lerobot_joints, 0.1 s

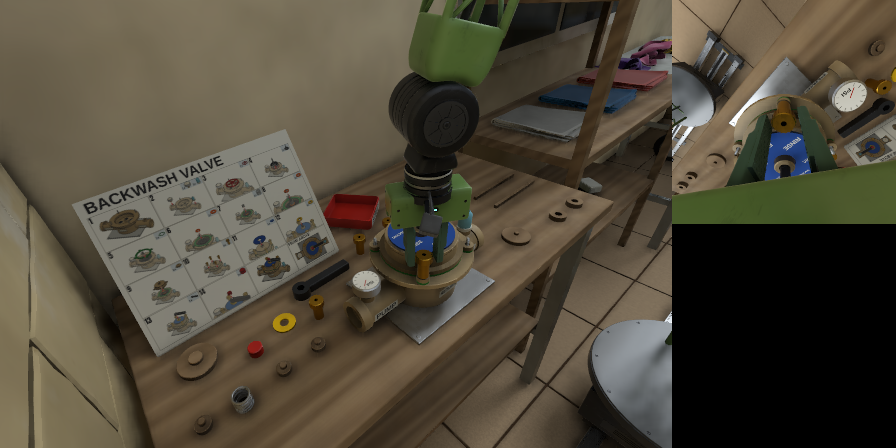R joints -10 54 109 0 17 -87, 815 131 137, 0 0 -100, 99 11 0, 35. Torso joints 861. Base. Camera 911 567 529, 7 -82 -57, -99 -1 -11
{"j1.pos": -9.8, "j2.pos": 54.3, "j3.pos": 108.8, "j4.pos": 0.1, "j5.pos": 16.9, "j6.pos": -86.8, "grip.pos": 33, "t1.pos": 860.8, "forward.pos": 0.0, "left.pos": 0.0, "turn_left.pos": 0.0}

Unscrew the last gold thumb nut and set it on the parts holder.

{"j1.pos": -9.8, "j2.pos": 54.3, "j3.pos": 108.8, "j4.pos": 0.1, "j5.pos": 16.8, "j6.pos": -66.3, "grip.pos": 33, "t1.pos": 860.8, "forward.pos": 0.0, "left.pos": 0.1, "turn_left.pos": 0.0}
